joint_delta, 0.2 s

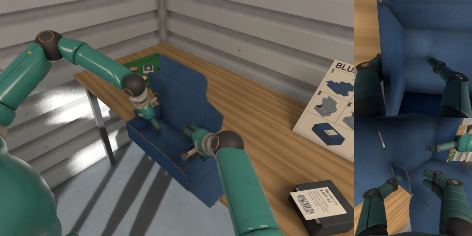R joints 112 82 -72 106 118 -45 -42, 577 -107 889, 25 69 -68, 0 70 71, 43, tips 0 -31 146, 12 29 146, -12 29 146. L joints 143 56 -106 102 -85 70 -17, 570 105 823, 26 7 -96, 0 -100 -7, 67, tips 0 42 145, 12 -42 147, -12 -42 147. Torso joints 305. Base. Camera 198 -435 1424, 52 55 -65, 73 -69 0

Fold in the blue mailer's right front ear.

R525554504539549467489499t500500500i500500500m500500500 L493480490490494505506515t500514501i500500500m500501500 B500500500
